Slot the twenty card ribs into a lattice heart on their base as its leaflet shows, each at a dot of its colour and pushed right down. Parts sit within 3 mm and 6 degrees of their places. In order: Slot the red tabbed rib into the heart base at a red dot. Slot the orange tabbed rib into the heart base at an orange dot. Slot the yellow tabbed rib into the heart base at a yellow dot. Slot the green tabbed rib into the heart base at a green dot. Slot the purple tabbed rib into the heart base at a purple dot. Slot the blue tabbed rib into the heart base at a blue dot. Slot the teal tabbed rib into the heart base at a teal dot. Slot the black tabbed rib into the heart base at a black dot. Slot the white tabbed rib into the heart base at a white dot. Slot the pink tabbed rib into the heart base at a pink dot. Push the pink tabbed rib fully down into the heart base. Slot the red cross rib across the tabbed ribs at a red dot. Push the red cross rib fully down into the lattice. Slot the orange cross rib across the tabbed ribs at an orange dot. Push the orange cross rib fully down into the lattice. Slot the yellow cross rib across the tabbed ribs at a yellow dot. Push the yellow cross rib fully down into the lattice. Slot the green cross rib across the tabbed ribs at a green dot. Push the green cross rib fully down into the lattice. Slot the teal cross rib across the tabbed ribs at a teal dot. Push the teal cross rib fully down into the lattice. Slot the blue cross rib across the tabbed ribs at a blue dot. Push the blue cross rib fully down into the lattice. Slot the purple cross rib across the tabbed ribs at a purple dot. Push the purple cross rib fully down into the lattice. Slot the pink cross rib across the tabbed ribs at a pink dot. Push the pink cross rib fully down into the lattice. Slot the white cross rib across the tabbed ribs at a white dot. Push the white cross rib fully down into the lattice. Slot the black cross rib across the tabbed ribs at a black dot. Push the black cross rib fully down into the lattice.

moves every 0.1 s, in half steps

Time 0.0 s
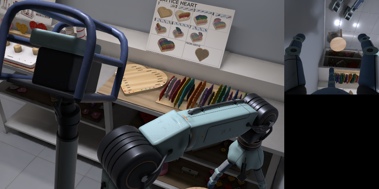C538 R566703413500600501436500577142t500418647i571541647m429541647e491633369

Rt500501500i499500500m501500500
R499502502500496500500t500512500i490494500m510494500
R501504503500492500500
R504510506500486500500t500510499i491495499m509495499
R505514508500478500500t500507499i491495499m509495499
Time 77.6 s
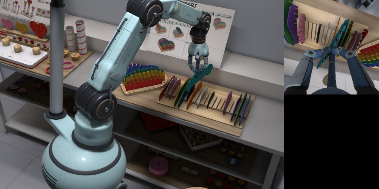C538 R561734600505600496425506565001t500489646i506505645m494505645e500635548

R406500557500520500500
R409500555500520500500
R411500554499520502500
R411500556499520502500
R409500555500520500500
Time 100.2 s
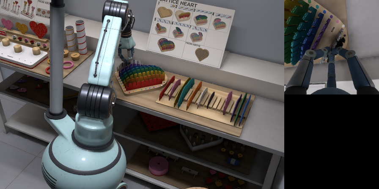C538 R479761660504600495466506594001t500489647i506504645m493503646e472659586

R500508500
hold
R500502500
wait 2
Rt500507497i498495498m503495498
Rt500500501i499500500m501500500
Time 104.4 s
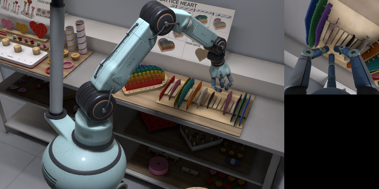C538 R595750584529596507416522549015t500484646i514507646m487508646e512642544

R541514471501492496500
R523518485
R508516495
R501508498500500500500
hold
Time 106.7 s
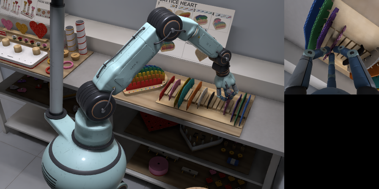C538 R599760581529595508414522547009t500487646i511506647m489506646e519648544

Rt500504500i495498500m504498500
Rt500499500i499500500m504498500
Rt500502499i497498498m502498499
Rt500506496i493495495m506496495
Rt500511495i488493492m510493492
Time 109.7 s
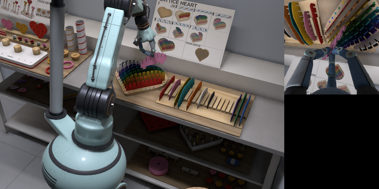C538 R507736638525597498455514588001t500489646i505505645m494505645e478635562

R411502556501516503500
R412502557501516503500
R412502557504516501500
R422516550504514501500
R438540539504512501500
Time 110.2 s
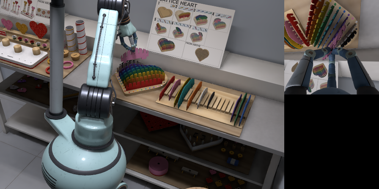C538 R484738652524597496468512594001t500489646i505505645m494505645e469643574

R463558525502508501500
R485566511
R497562503
R501548498
R501532498
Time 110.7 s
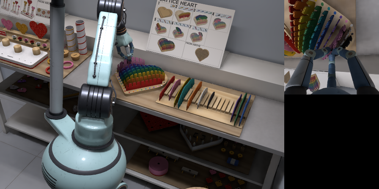C538 R481753655523597495471512595001t500489646i505505645m494505645e468650581

R500518500
R500510500
hold
hold
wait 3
R500500500504500501500
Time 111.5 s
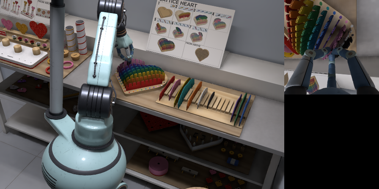C538 R481756655523597496470511595001t500489646i505505645m494505645e468651582

R501504498506500502500
R501508498
R500512500502498501500
R500512500
R500510500
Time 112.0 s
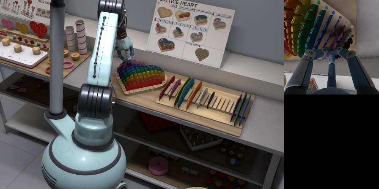C538 R481758654522598499470508595001t500489646i505505645m494505645e468651581

hold
hold
hold
Rt500508496i492494494m508494494
Rt500503498i498497498m502498498
Rt500497500i506502501m495502501
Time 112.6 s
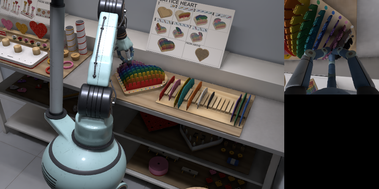C538 R481758655522598499469508595003t500489646i506505645m493505645e468651582

Rt500495501i508503502m493503502
Ri508503502m493503502
Rm496502501
R500498500i502501500
R499494502
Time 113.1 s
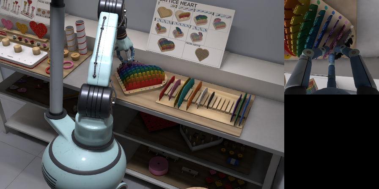C538 R481758655522598499470508595016t500484647i514508646m486508647e468651582

R499486504
R499478502
R498478506
R494488515
R494502517
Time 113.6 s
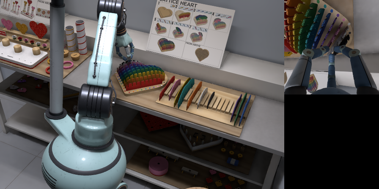C538 R480754656522598499469508595016t500484647i514508646m486508647e468651581

R496512509
R499514502
R500512500
R502508501
hold
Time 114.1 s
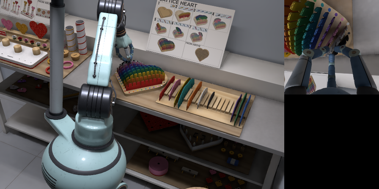C538 R480756658522597499470508595016t500485646i514508646m486508647e467653583

hold
hold
R503490499
R507474494500498500500
R529468474499488504500
R554474454497476507500
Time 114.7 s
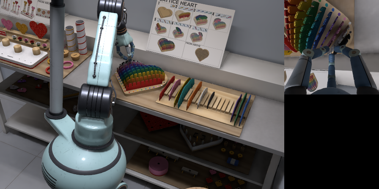C538 R481753657522598499468508594016t500484647i514508646m486508647e469649580

R572486439496468509500
R576496434496466509500
R578500435496464509500
R578500435495464509500
R578500435495464509500
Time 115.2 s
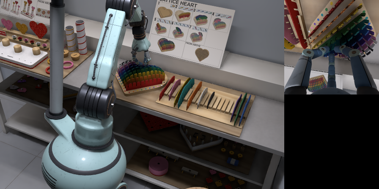C538 R503750638513599502437507577016t500484647i514508646m486508647e480639567

R578502435493464506500
R578502433493464506500
R576500434493466508500
R572504439492468505500
R565508445492470504500
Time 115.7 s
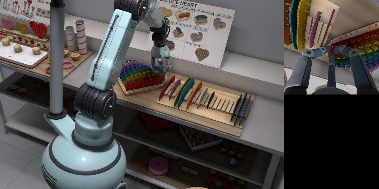C538 R524751620506600499415506552016t500484647i514508646m486508647e490637558

R538520467495480502500
R516532487
R503528497
R500516500
R500504500500500500500
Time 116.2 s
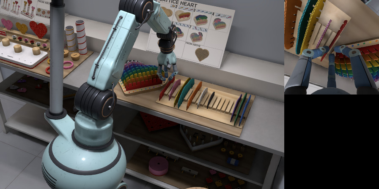C538 R530757616505600498410506544016t500484647i514508646m486508647e493639559

hold
hold
R497512501
R497526501
R498538499
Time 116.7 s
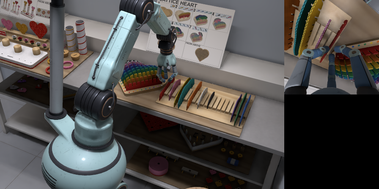C538 R529759616505600498410505544016t500484647i514508646m486508647e494640560

R498542499
R498536499
R498526499
R500516500
R500510500
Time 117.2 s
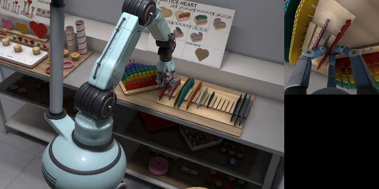C538 R529768616505600498410506544016t500484647i514508646m486508647e496644564

R500504500
hold
R500500500
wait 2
Rt500505500i496498500m504497500
hold
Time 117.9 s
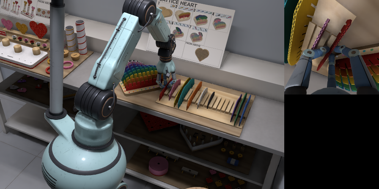C538 R529769616505600498410506544012t500487647i513507646m488507647e496644564

Rt500505500i496498500m505497500
Rt500503500i496498500m505497500
Rt500500499i496497500m500500499
Rt500500499i496497500
Ri495497499m499500499
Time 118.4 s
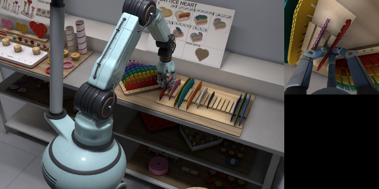C538 R529769616505600498410506544007t500487647i508505647m490506646e496644564

Rt500503499i498498498m503498499
Rt500507497i494495496m508495497
Rt500511495i490493493m512493493
R500494500t500512494i488492492m512492493
R500482500i488491492
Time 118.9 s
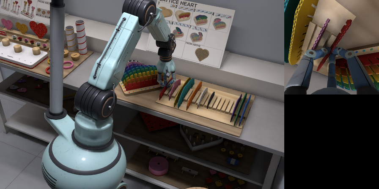C538 R529768616505600498410506544001t500489646i506505646m494505645e496644564

R500462500
R500438500i489491492m509492493
R495420502500496500500
R483412504499492502500
R462424511499484502500
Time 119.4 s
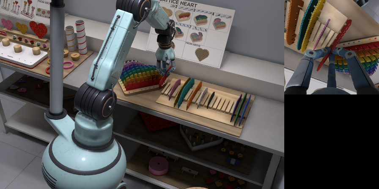C538 R526748617505600498409505540001t500489646i506504646m494504645e491636557

R435456518500474500500
R419484523498468499500
R414496525498466499500
R414500523500464500500
R417500522500466500500i490490493m509492494
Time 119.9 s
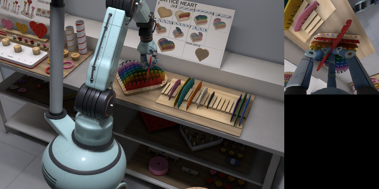C538 R504745623507600499401507510001t500489646i506504646m494504645e481631555

R414500523500466500500
R414500525500464500500
R414500525500464500500
R414500523500466500500
R424510521502468501500
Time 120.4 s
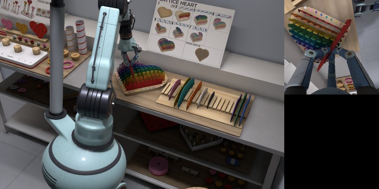C538 R480745629508600502403508477001t500489646i506504646m494504645e473631558

R441528516502476501500
R464538510499486502500
R485538505
R497528501
R500518500502500501500i491490493m508491494
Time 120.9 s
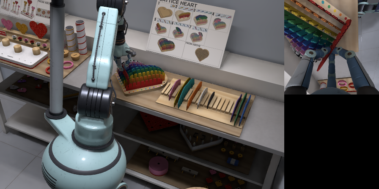C538 R474753631507600502405507468001t500489646i506504646m494504645e470634564

R501508498
hold
R500500500
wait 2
R503504499497500501500
R503508499
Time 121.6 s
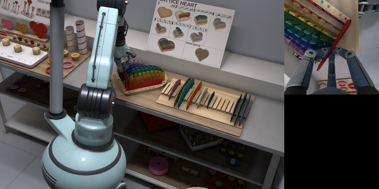C538 R474754631507600502405507468001t500489646i506504646m493504645e471635564

R502514501
R500520500
R500526500i491489493m507492495
R500528500
R500520500
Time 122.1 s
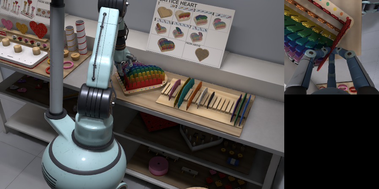C538 R474761631506600501405506468001t500489647i506504646m493504645e471637568

R501512498
hold
hold
hold
hold
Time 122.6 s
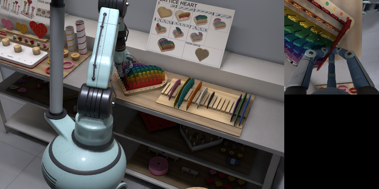C538 R474762631506600501405506468001t500489647i506504646m493504645e471638568

Rt500506497i496495497m503496498
Rt500501500i499500500m501500500
Rt500498500i502501500m498501500
Rt500496500i504502500m496502500
Rt500492499i510505500m493504500
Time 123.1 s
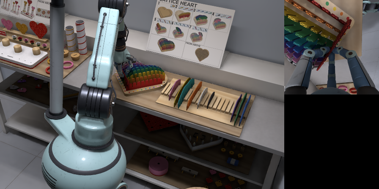C538 R474762631506600502405507468008t500485647i509506646m491506646e471638568

Ri511505500m492504501
Rt500497500i507503500
Ri502501500
Rt500501500
R498498499
R496490499
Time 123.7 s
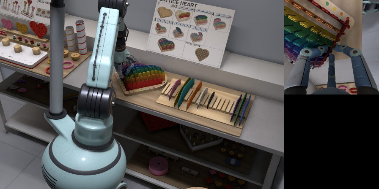C538 R474762631506600502405507468022t500481647i516509646m484509647e471638568

R498478499
R493478497
R481486495
R479500494
R488512498
